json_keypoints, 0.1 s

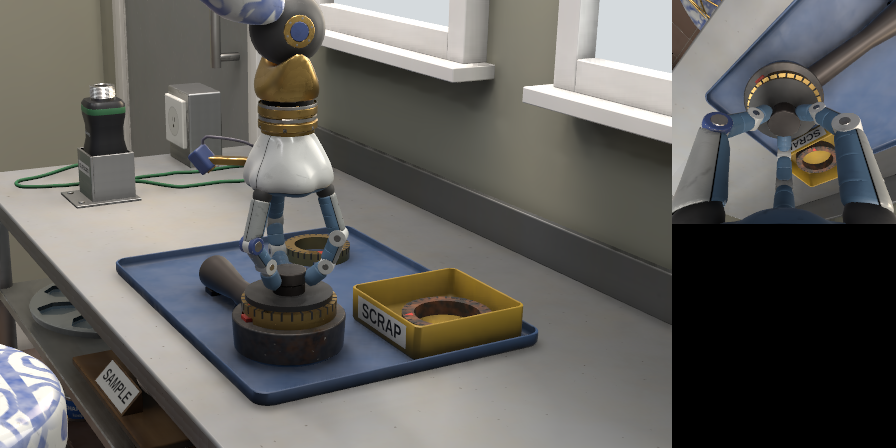R 472 7 90, 1 0 -100, 95 31 0, 31, tips 0 -24 146, 20 12 146, -20 12 146. Camera -73 -945 481, 51 81 -30, 85 -53 1
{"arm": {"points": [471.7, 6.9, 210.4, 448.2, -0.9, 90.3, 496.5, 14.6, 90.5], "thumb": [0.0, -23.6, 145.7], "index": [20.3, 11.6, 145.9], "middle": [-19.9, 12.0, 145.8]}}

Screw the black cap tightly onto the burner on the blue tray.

{"arm": {"points": [471.5, 7.7, 210.3, 454.2, 10.9, 90.3, 489.4, 4.4, 90.4], "thumb": [0.0, -5.6, 137.5], "index": [-2.5, -0.7, 132.7], "middle": [1.9, -2.0, 133.3]}}
